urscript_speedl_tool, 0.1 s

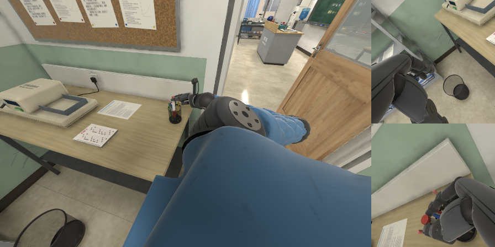R -56 360 587, -92 29 25, 35 35 87, 4, tips 16 30 124, 24 57 125, 6 44 66, -13 42 58. L -399 207 78, 0 100 0, 96 0 -28, 96, tips 17 13 122, 29 -106 123, 6 -107 125, -18 -107 121. Camera 535, 0 68 73, 100 0 0

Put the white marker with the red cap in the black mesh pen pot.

speedl(in_tool([-0.085, 0.034, 0.033, 0.00, 0.00, 0.00]), a=5) # right
rq_move(255) # right
set_thumb([0.000, 0.000, 0.000]) # right
set_index([0.000, 0.000, 0.000]) # right
set_middle([0.000, 0.000, 0.000]) # right
set_ring([0.000, 0.000, 0.000]) # right
speedl(in_tool([0.000, 0.000, 0.000, 0.00, 0.00, 0.00]), a=5) # left
rq_move(0) # left
set_thumb([0.000, 0.000, 0.000]) # left
set_index([0.000, 0.000, 0.000]) # left
set_middle([0.000, 0.000, 0.000]) # left
set_ring([0.000, 0.000, 0.000]) # left
